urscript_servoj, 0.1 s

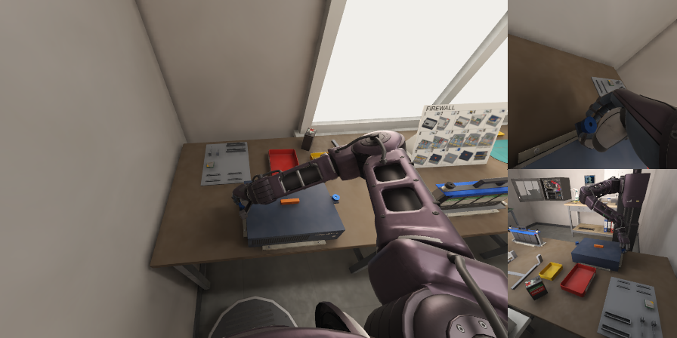R joints 84 36 -120 113 30 -46 76, 458 -45 101, -2 -1 -100, 85 52 -2, 26, tips 13 19 104, 20 59 105, 4 58 105, -9 35 47, -18 35 42. Torso joints 761. Base. Head -12 48. Camera 128 -19 661, 65 -14 -74, -21 -98 0
servoj([1.4663, 0.6350, -2.0875, 1.9790, 0.5300, -0.7954, 1.3347])
rq_move(172)
set_thumb([0.013, 0.019, 0.104])
set_index([0.020, 0.059, 0.105])
set_middle([0.004, 0.058, 0.105])
set_ring([-0.009, 0.035, 0.047])
set_little([-0.018, 0.035, 0.042])
set_torso([0.761])
set_base([0.000, 0.000, 0.0000])
set_head([-0.2105, 0.8366])

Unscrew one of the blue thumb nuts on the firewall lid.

servoj([1.3571, 0.5563, -1.9624, 2.0142, 0.4899, -1.2427, 1.7344])
rq_move(167)
set_index([0.020, 0.058, 0.105])
set_middle([0.005, 0.060, 0.105])
set_ring([-0.009, 0.034, 0.050])
set_little([-0.018, 0.034, 0.045])
set_base([0.000, 0.000, -0.0001])
